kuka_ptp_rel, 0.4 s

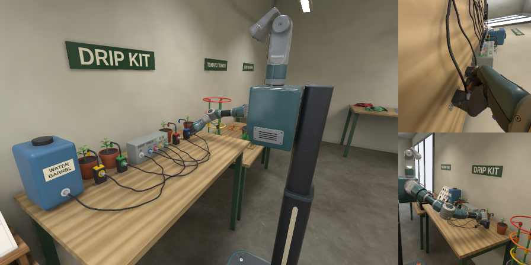R joints 53 53 -58 53 126 -57 -137, 662 -365 41, 67 5 -74, -8 100 -1, 7, tips 18 31 106, 18 63 108, 7 43 73, -10 41 63, -21 39 58. Torso joints 742. Base. Camera -80 774 513, 48 -82 -31, -86 -52 2

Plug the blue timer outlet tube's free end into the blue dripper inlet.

PTP_REL {A1 0.17, A2 -0.06, A3 -0.03, A4 0.00, A5 -0.13, A6 -0.03, A7 0.19}
GRIP(1.7)
SET_thumb({thumb_x -0.1, thumb_y 5.9, thumb_z -2.5})
SET_index({index_x 1.3, index_y -5.0, index_z -2.4})
SET_ring({ring_x 0.0, ring_y -0.3, ring_z 1.3})
